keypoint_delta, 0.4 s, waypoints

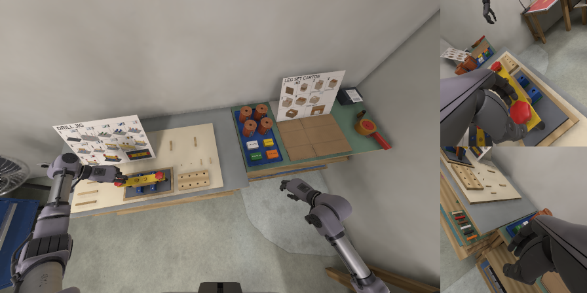R 320 740 90, 0 100 0, -57 0 82, 22, tips 15 29 124, 22 66 126, 5 65 125, -11 40 66, -27 38 60. L -529 774 150, 1 100 0, -100 1 -5, 45, tips 15 -17 124, 23 -77 125, 5 -77 125, -11 -40 66, -27 -37 60. Base. Head 0 66. Camera 928, 0 91 41, 100 0 0

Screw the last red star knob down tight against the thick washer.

R500500500496500503501500496t500501500i500501500m500500500r500500500l500500499 L476450459477499498520499500t500513500i501488500m500488500r500500500l500499499 B500500500
